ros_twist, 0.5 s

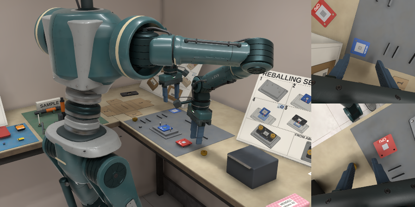R 308 -223 54, -8 5 -100, 46 89 0, 40. L 549 114 67, -1 -4 -100, -99 11 0, 60. Base. Camera -632 -934 638, 67 65 -35, 69 -72 -2

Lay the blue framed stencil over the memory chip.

right_twist: {linear: {x: -0.014, y: -0.068, z: -0.009}, angular: {x: -0.05, y: -0.14, z: 0.45}}
right_gripper: {position: 0.040}
left_twist: {linear: {x: 0.015, y: -0.039, z: -0.034}, angular: {x: 0.07, y: -0.02, z: -0.17}}
left_gripper: {position: 0.060}
cmd_vel: {linear: {x: 0.000, y: 0.000}, angular: {z: 0.000}}
